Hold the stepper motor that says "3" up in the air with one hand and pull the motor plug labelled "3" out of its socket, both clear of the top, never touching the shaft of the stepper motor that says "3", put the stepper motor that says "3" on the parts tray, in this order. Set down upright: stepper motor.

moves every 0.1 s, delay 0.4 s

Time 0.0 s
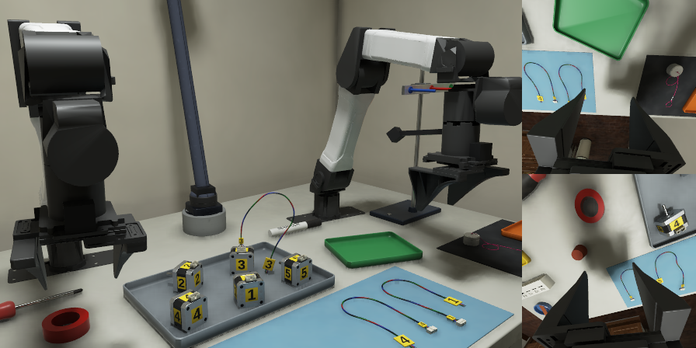C514 R444565373501600500589500545075 L576565441499600500589501546075

hold
L497500501499500500500
L491500501498501499500
L481500503495503499500
L469500504492505498500
L459500506490506498500
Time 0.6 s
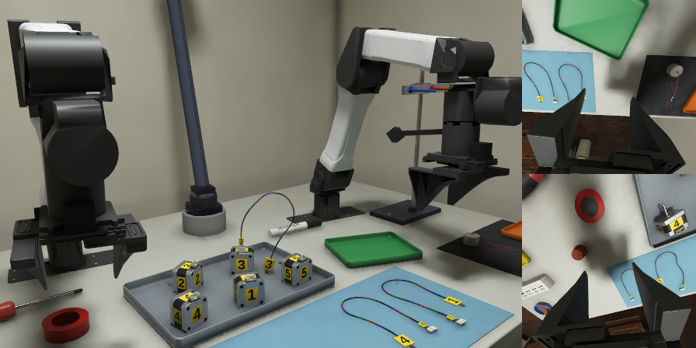C514 R444565373501600500589500545075 L576565441499600500589501546075

L450500506488507498500
L445500507486508497500
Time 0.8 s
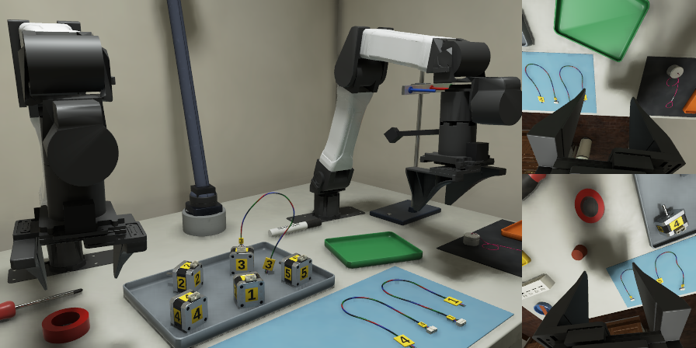C514 R444565373501600500589500545075 L574565441500600499589501545075

L442499508486508497500
L442500509486508497500
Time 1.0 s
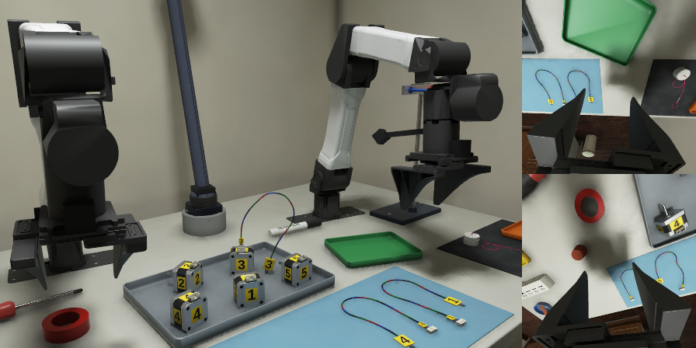C514 R444565373501600500589500545075 L568565442501600493591502541075

L443501510487508497497
L444503510487508497500
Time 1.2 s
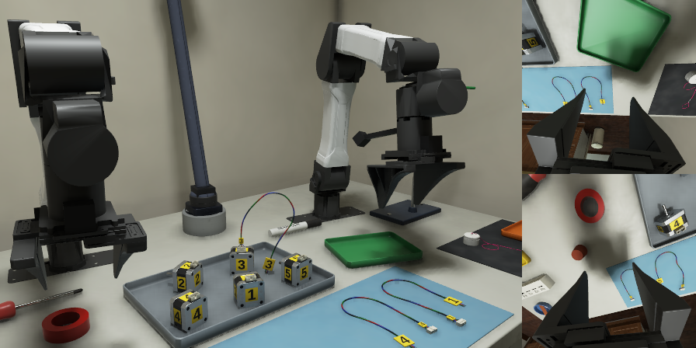C514 R444565373501600500589500545075 L559565443502599485593504536075

L444504510487508497496
L444505510487507497500
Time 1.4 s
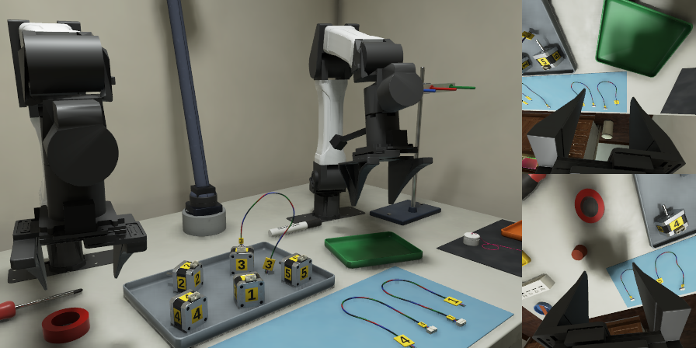C514 R444565373501600500589500545075 L547565445503597475595505530075

L444506510488507497497
L443507510488507497500
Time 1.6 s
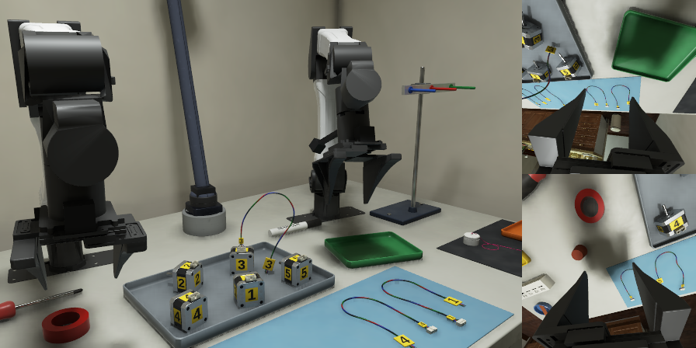C514 R444565373501600500589500545075 L537565446503594467597506524072

L443508510488508498500
L446507509488507498500
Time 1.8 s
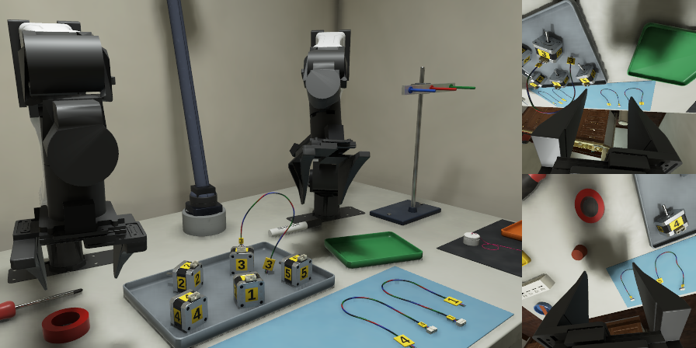C514 R444565373501600500589500545075 L526566448502591459598506518069

L452507509490506498500
L463505507492504498500
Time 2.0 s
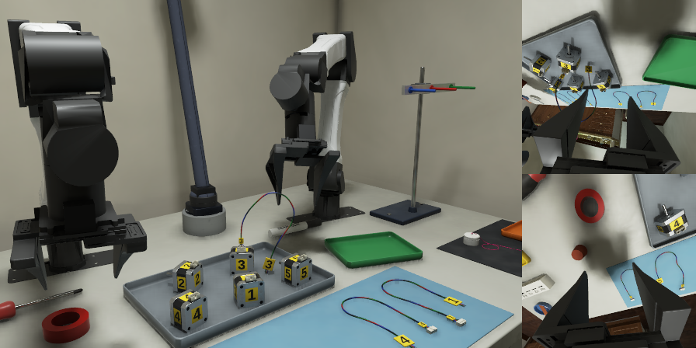C514 R444565373501600500589500545075 L515567450501588452599505512066

L474504505494503499497
L484502503496502499500
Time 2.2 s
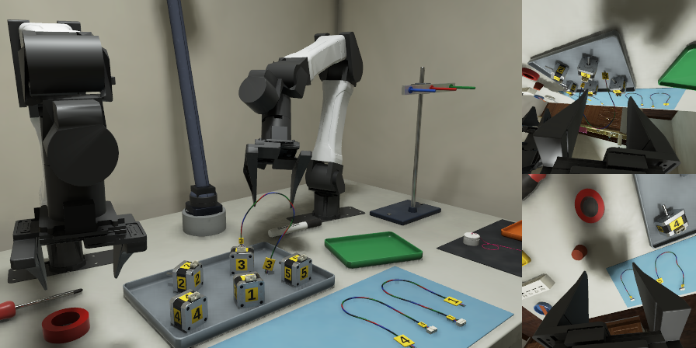C514 R444565373501600500589500545075 L505569452499584445600505506066

hold
hold
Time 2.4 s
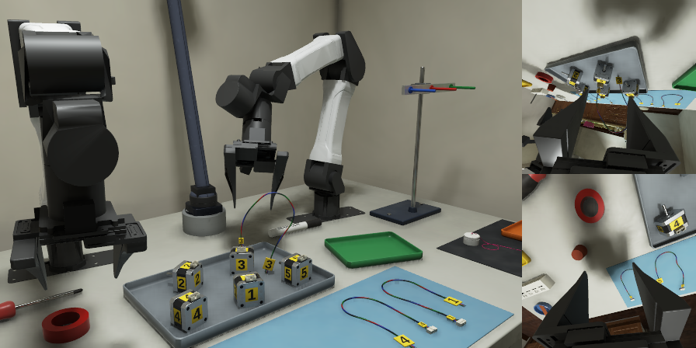C514 R444565373501600500589500545075 L496570453498580440600504502066

hold
hold
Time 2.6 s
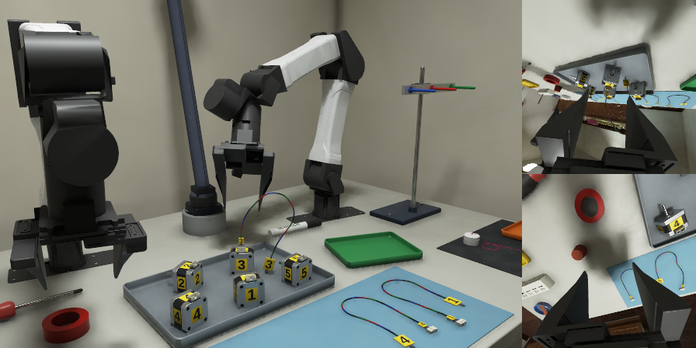C514 R444565373501600500589500545075 L492570454498578437600503500063

hold
L500502494
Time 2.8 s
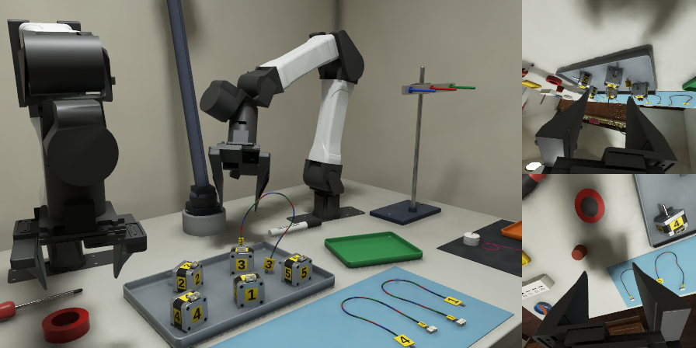C514 R444565373501600500589500545075 L491571455498578437600502499063

L501507489500499500500
L503515481501500498500
L504521476501501497500
L504524473501501497500
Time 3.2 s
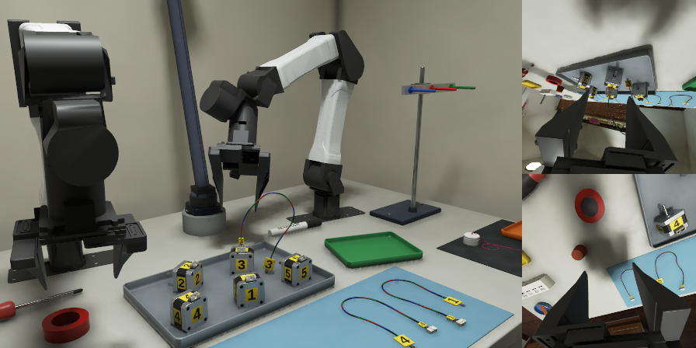C514 R444565373501600500589500545075 L491571455498578437600502499063

L504524473501501498500
L503522477
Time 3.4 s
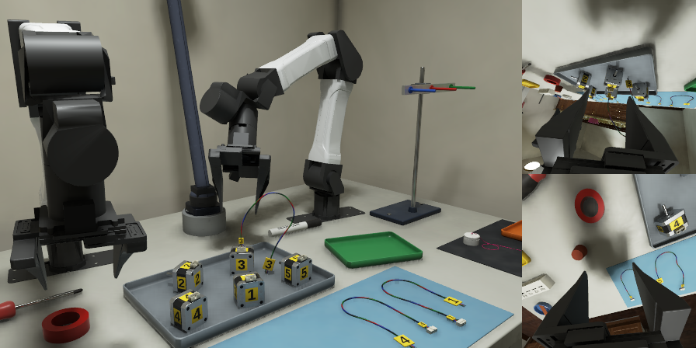C514 R444565373501600500589500545075 L491572452498578437600502500063

L502519482501501499500
L501516485
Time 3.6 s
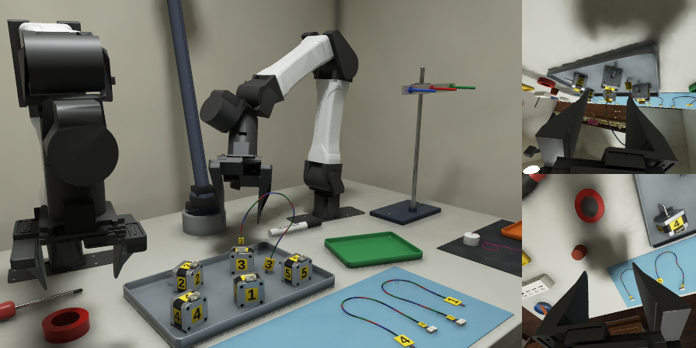C514 R444565373501600500589500545075 L492577448500578438600500499063

L500515487
L499511491
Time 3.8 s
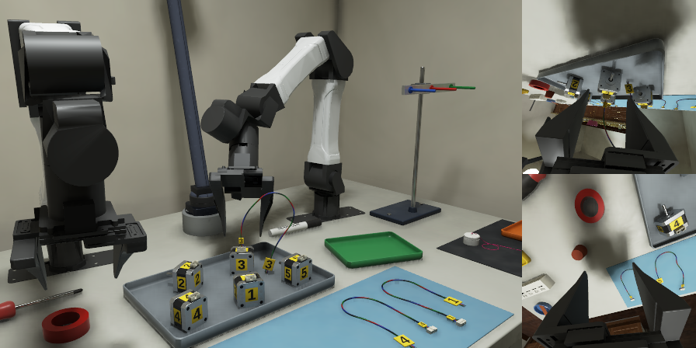C514 R444565373501600500589500545075 L493581443501579438600498499063

L499508494
hold
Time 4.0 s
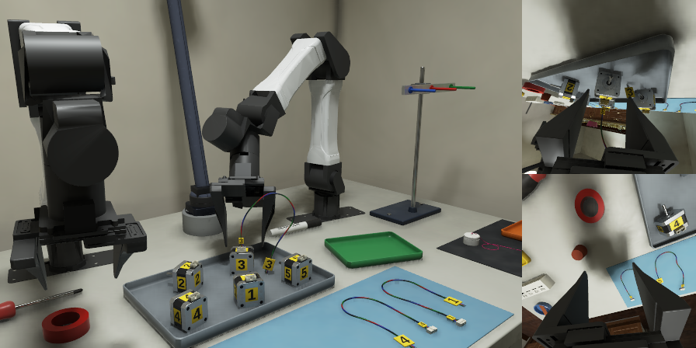C514 R444565373501600500589500545075 L493584440502579439600498499063

hold
hold
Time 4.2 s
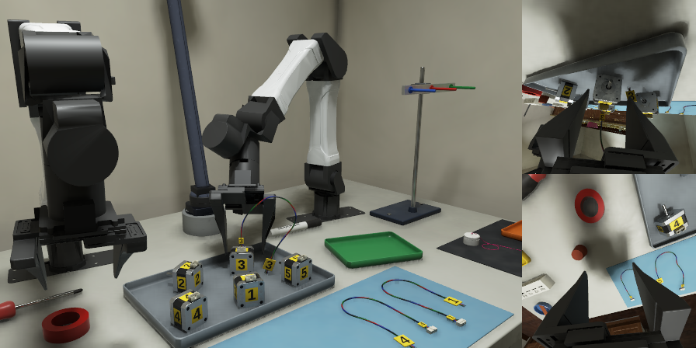C514 R444565373501600500589500545075 L493587437502579439600497499063

hold
hold
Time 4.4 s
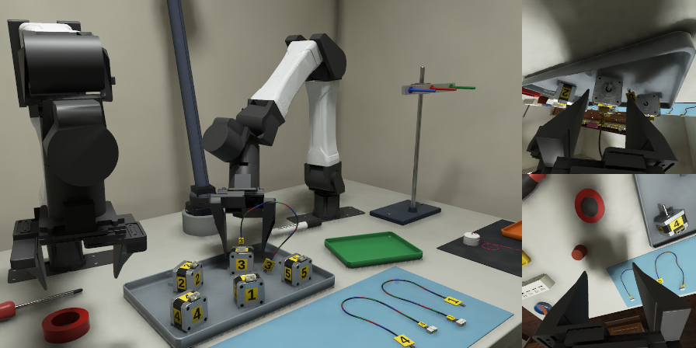C514 R444565373501600500589500545075 L493588436502579439600498499063

hold
L499501499500501500460
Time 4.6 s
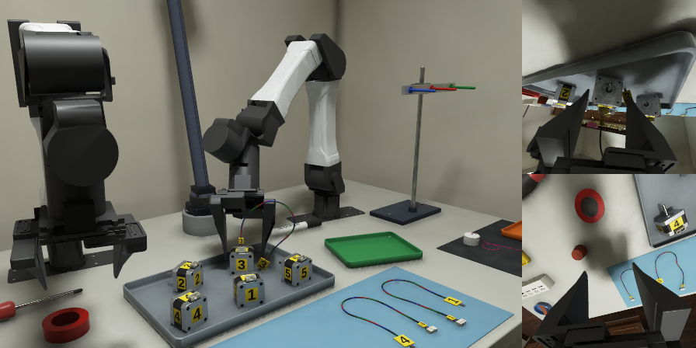C514 R444565373501600500589500545075 L493588436502579439600497499063

L499501499500501500460
L499501500500501501460
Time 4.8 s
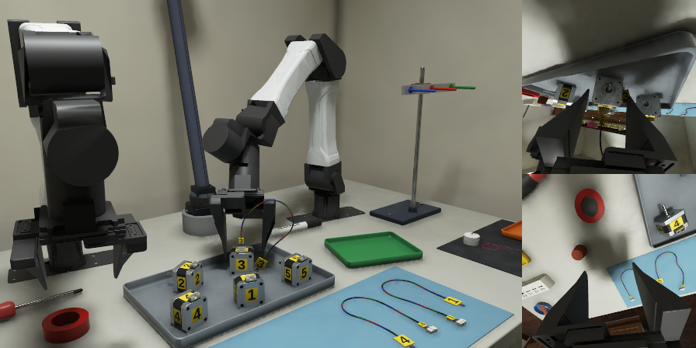C514 R444565373501600500589500545075 L493588436502579439600497499063

L500501500500500500490
L500501500500500500490
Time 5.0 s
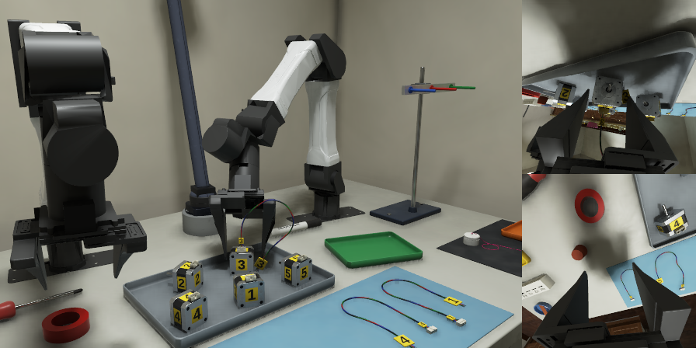C514 R444565373501600500589500545075 L493588436502579439600497499062

L500501500500500500490
hold
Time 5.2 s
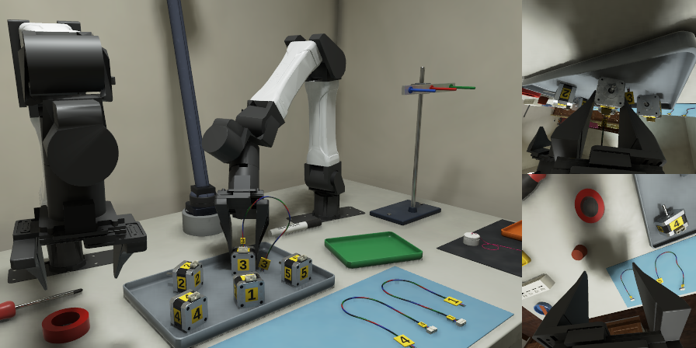C514 R444565373501600500589500545075 L493588436501579439600498499041

hold
hold
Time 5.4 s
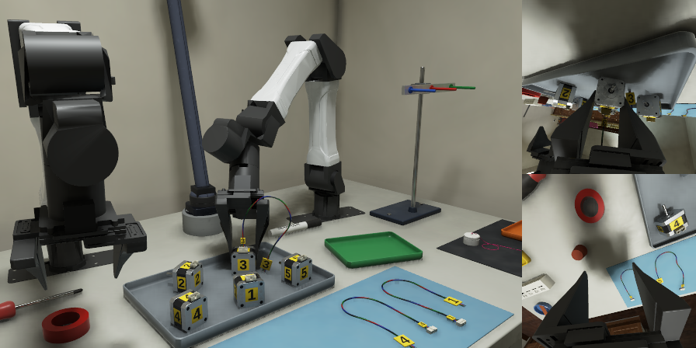C514 R444565373501600500589500545075 L493588436501579439600498499041

hold
R503499502500498499500 L500496500
R506497505499496497500 L500489500
R510494510499493494500 L500479500500501501500
R515492515498490491500 L500469498498503503500
R520490518497486488500 L501465496497506505500
R523488520497484486500 L504466496496508507500
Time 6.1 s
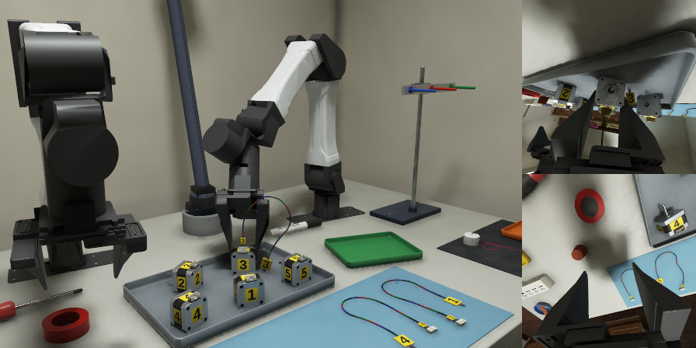C514 R445565373501600500589499546075 L493588436501579439600498499041

R525486522497483485500 L506470496496512510500
R526486523497483485500 L508475496495515512500
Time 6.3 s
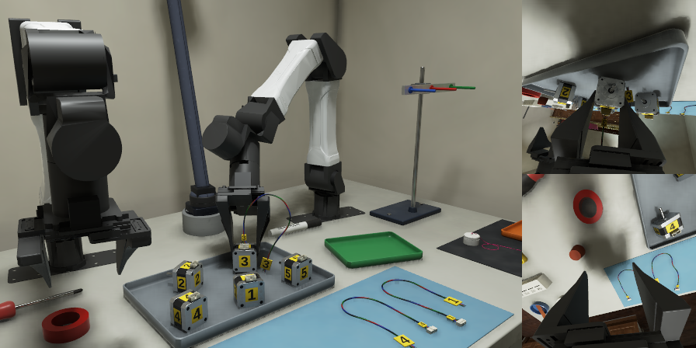C514 R446564375504600499587497549075 L494585437501580440600497499041

R526486523496483486500 L509478495494517513500
R526486523496483486500 L509478494493517514500
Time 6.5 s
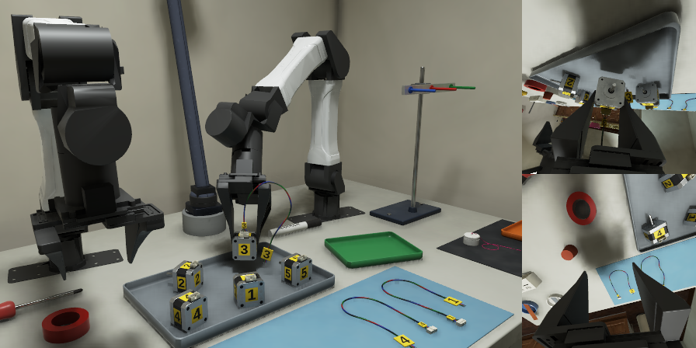C514 R449563378511599498582492556075 L494579437498580439600500496041

R525486523497483485500 L508477494493517514500
R525486523497483485496 L508477494493517515500
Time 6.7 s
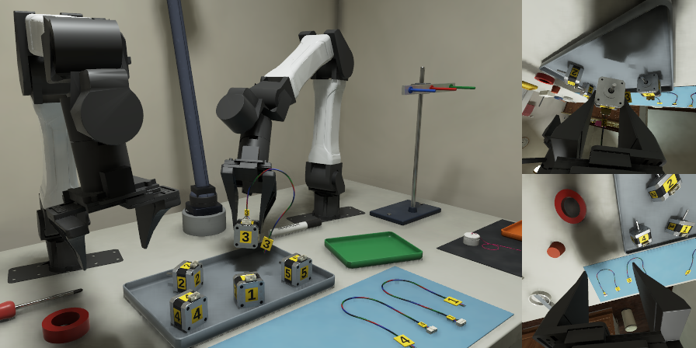C514 R454560382521598499575485565075 L495574437489578439599505489041

R526485524498483485500 L508477494492518515500
R526484524499482486490 L509476494492518515500
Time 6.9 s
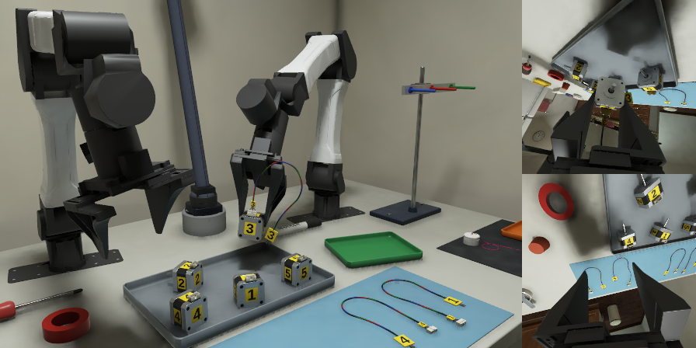C514 R459558387530596499566480573075 L498571437476576440597513478041

R526483525500482487500 L509476494492518515500
R526481525501482487490 L509475495492518515500
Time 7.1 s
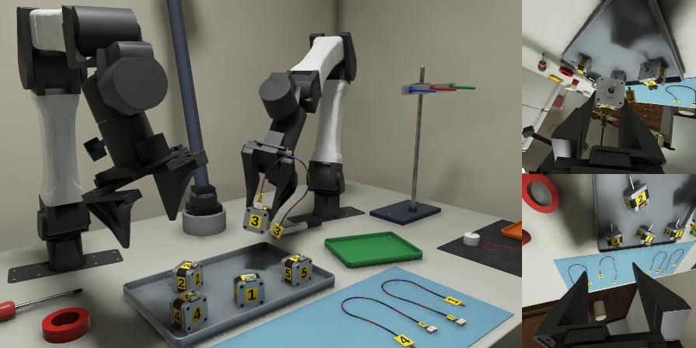C514 R463555391538592501555476580075 L500568437464573442593520468041

R527478526502482486500 L509476496493518515500
R526477528503481487490 L509477497493518515500
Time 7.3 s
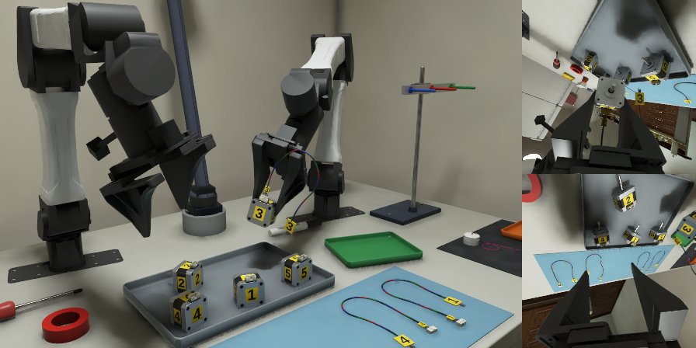C514 R468552395547588505544472585071 L502565437451568445586528458041

R526478528504481488500 L509477498493518515500
R525479528504481488490 L510477499494518515500
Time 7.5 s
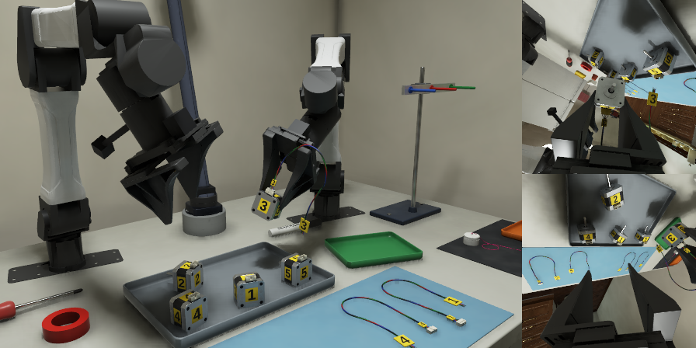C514 R473549400553584511532469590062 L504562437440561449579533448041

R525479528504481488500 L509479499494517514500
R525480528504481488493 L508481499495515513500
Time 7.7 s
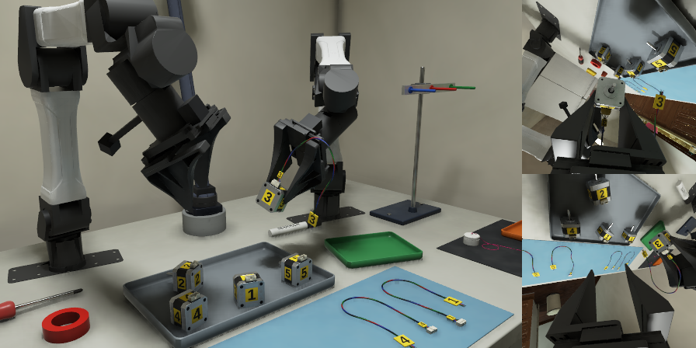C514 R478546405558579518518466592052 L506558437430554454569538439041

R525483527504483489500 L505484499495511510500
R525487526503486491500 L502486499496507508500
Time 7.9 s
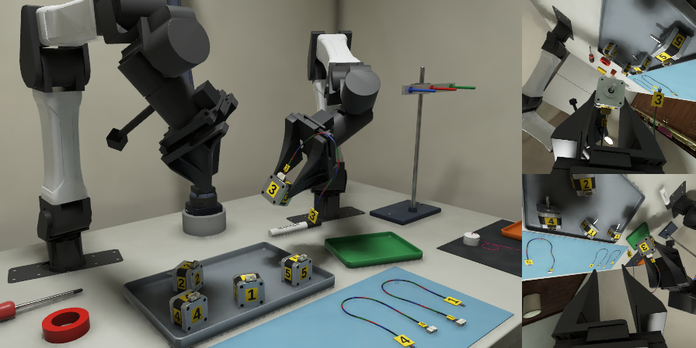C514 R483541410562574527504463593042 L508555436421547461559542431041

R526494525503489493500 L500489498497504506500
R527500523502493495500
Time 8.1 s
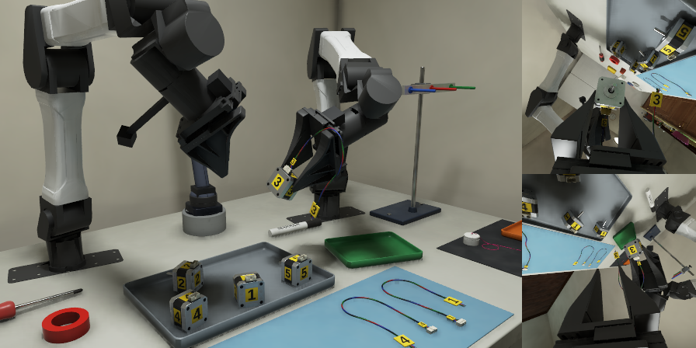C514 R487537415564568536490461592032 L510552437414540469548544424041

R526505520501496497500
R523507516501498499497 L497494500499501504500
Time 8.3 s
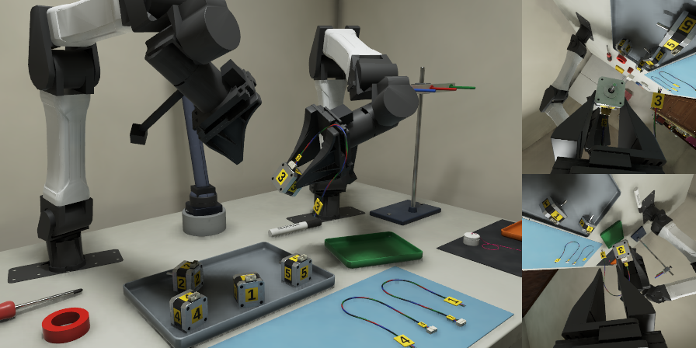C514 R492534420564563545477460589025 L512550437410535475540545420041

R518507512
R512506507
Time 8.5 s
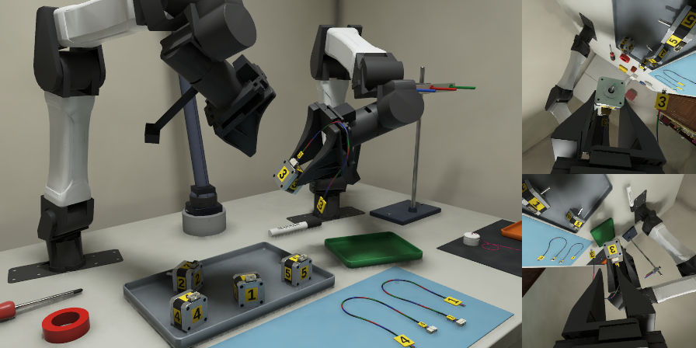C514 R497533424563559550468460586025 L512549436408533477537544418041

R507504503
hold
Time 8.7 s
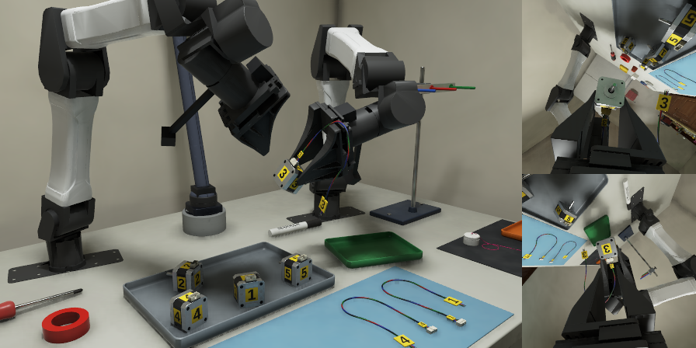C514 R502533428563557553465460585025 L513549436408533477536544418041

hold
hold
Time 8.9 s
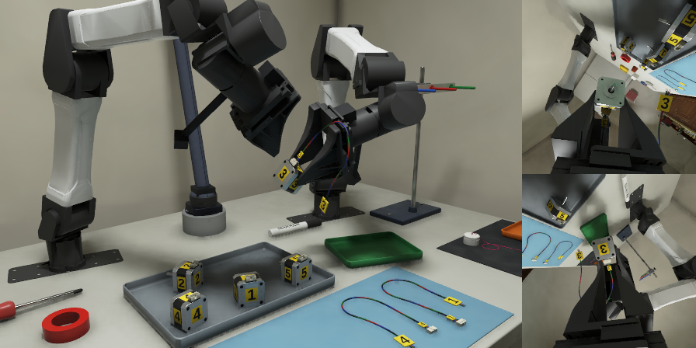C514 R505534431563557554464460584022 L513549436408533477536544418041

hold
R501501499
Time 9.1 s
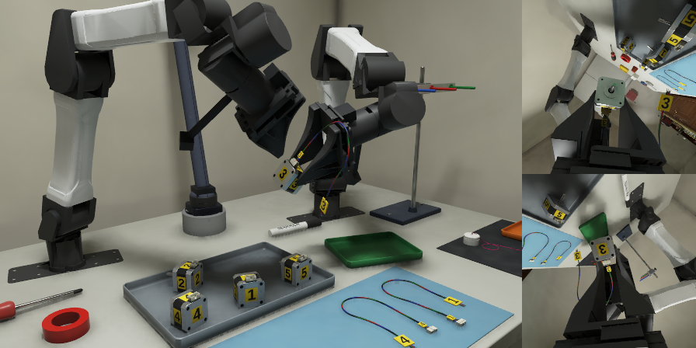C514 R507535432562557554464460584022 L513549436408533477536544418041

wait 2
R504502500500501498500
R507503501501501495500
R511502502502501490500
R514502504503501486500
R516502506503501486500
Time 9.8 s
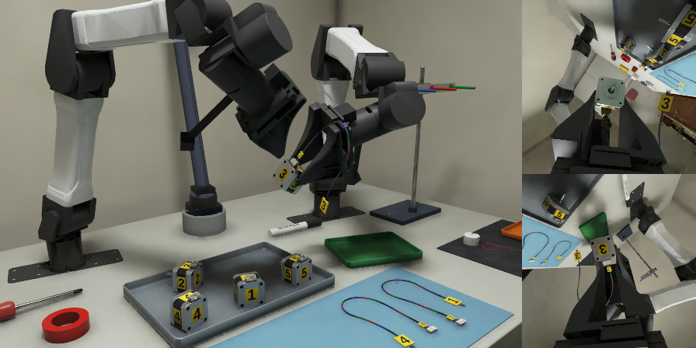C514 R507535432562557554464460584022 L513549436408533477536544418041

R514502507503501489500
R512502507
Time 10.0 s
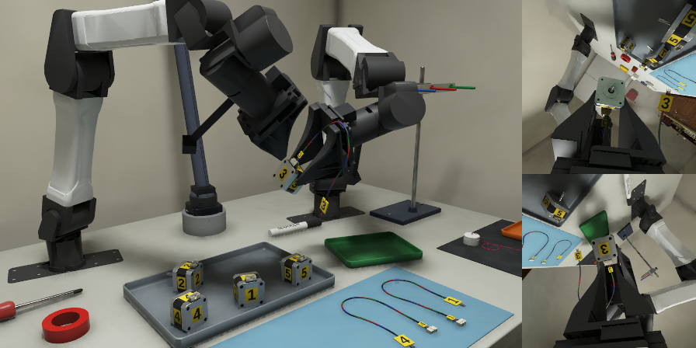C514 R508536432564555554464460584022 L513549436408533477536544418041

R509503507501500497500
R507502506
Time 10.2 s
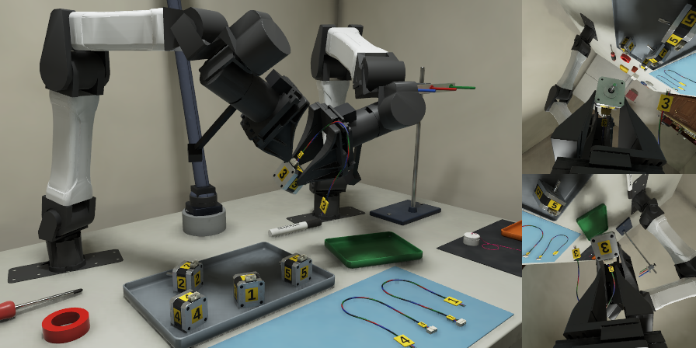C514 R510536432569549554461462584022 L513549436408533477536544418041

R505503504
hold
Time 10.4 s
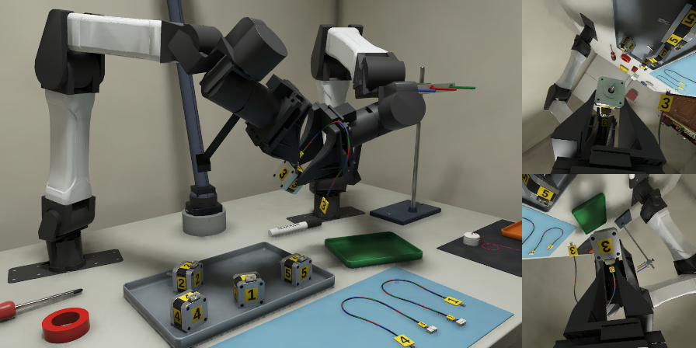C514 R513537433573542554459464584022 L513549436408533477536544418041

hold
R501501500
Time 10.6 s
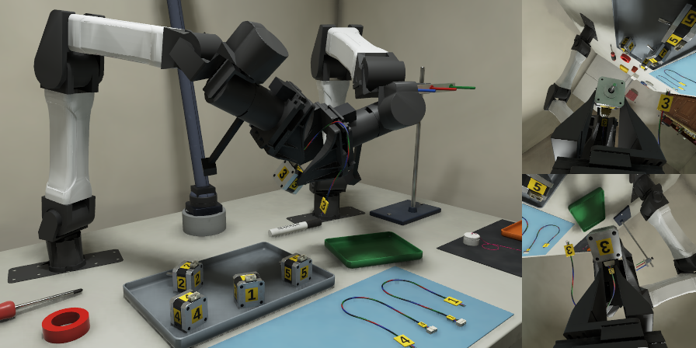C514 R515538435574540554458464583022 L513549436408533477536544418041

hold
R501501500500500500495
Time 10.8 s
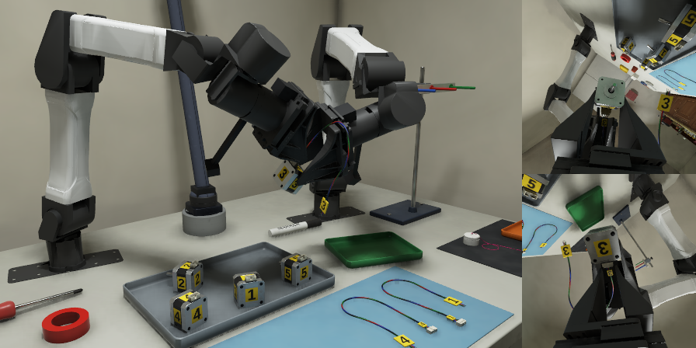C514 R516538436574540555458464583022 L513549436408533477536544418041

hold
R501501499500500500495
hold
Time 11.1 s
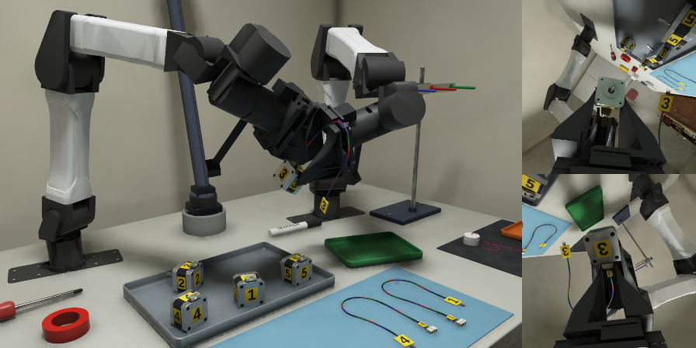C514 R516538436574540555458464583022 L513549436408533477536544418041

R501500500500500500497
R501500500
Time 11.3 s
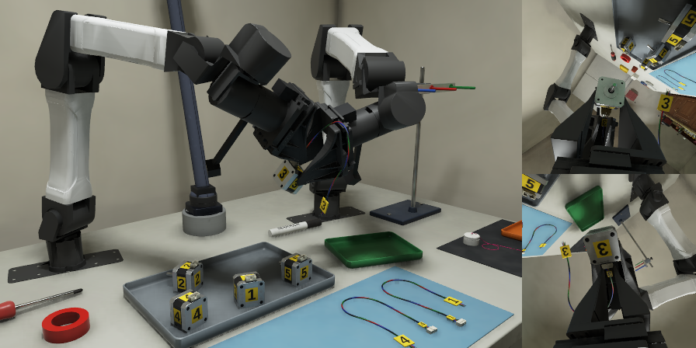C514 R516538436574540555458464583017 L513549436408533477536544418041

R501501499500501500497
hold
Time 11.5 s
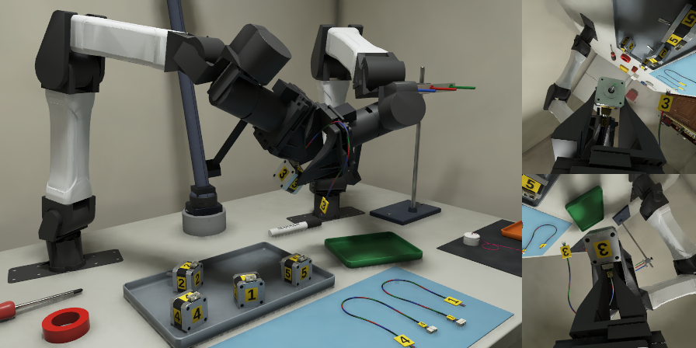C514 R516538436574540555458464583012 L513549436408533477536544418041

hold
R501501500499500500500
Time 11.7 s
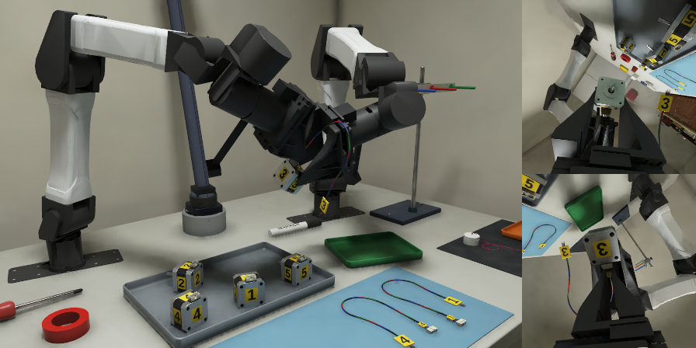C514 R516538436574540555457464583009 L513549436408533477536544418041

hold
R500501499
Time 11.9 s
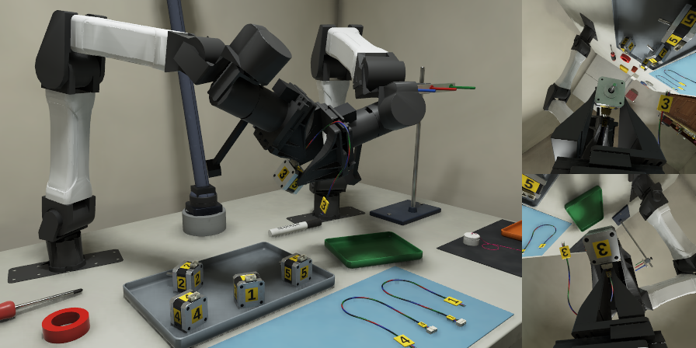C514 R516538436574539555458464583008 L513549436408533477536544418041

hold
hold
